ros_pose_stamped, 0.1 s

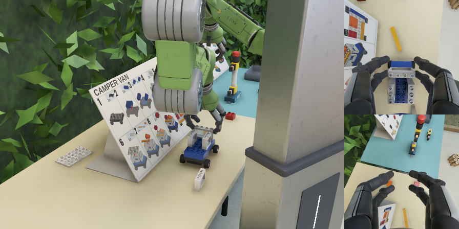R 500 -234 260, 40 -40 -82, -71 -71 0, 32, tips 18 -24 147, 18 24 147, -18 24 147, -18 -24 146. L 289 -46 97, 19 -29 -94, -84 -54 0, 51, tips 18 34 146, 18 -34 146, -18 -37 146, -18 36 147. Base. Camera -573 688 629, 75 -52 -40, -57 -82 0
right_pose: {position: {x: 0.4998, y: -0.2336, z: 0.2598}, orientation: {x: 0.881, y: -0.366, z: 0.277, w: 0.115}}
right_gripper: {position: 0.0317}
right_thumb: {thumb_x: 0.0184, thumb_y: -0.0238, thumb_z: 0.1466}
right_index: {index_x: 0.0184, index_y: 0.0239, index_z: 0.1467}
right_middle: {middle_x: -0.0184, middle_y: 0.0240, middle_z: 0.1468}
right_ring: {ring_x: -0.0184, ring_y: -0.0245, ring_z: 0.1464}
left_pose: {position: {x: 0.2887, y: -0.0464, z: 0.0971}, orientation: {x: 0.864, y: -0.472, z: 0.154, w: 0.082}}
left_gripper: {position: 0.0515}
left_thumb: {thumb_x: 0.0184, thumb_y: 0.0336, thumb_z: 0.1464}
left_index: {index_x: 0.0184, index_y: -0.0339, index_z: 0.1464}
left_middle: {middle_x: -0.0184, middle_y: -0.0365, middle_z: 0.1464}
left_ring: {ring_x: -0.0184, ring_y: 0.0365, ring_z: 0.1466}
base: {forward: 0.0000, left: 0.0000, turn_left: 0.000}

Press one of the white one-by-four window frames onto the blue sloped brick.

right_pose: {position: {x: 0.4997, y: -0.2336, z: 0.2597}, orientation: {x: 0.881, y: -0.366, z: 0.277, w: 0.115}}
right_thumb: {thumb_x: 0.0184, thumb_y: -0.0236, thumb_z: 0.1467}
right_index: {index_x: 0.0184, index_y: 0.0242, index_z: 0.1468}
right_middle: {middle_x: -0.0184, middle_y: 0.0243, middle_z: 0.1461}
right_ring: {ring_x: -0.0184, ring_y: -0.0243, ring_z: 0.1463}
left_pose: {position: {x: 0.2887, y: -0.0459, z: 0.0997}, orientation: {x: 0.864, y: -0.472, z: 0.154, w: 0.082}}
left_gripper: {position: 0.0517}
left_thumb: {thumb_x: 0.0184, thumb_y: 0.0340, thumb_z: 0.1460}
left_index: {index_x: 0.0184, index_y: -0.0337, index_z: 0.1459}
left_middle: {middle_x: -0.0184, middle_y: 0.0034, middle_z: 0.1336}
left_ring: {ring_x: -0.0184, ring_y: -0.0035, ring_z: 0.1336}
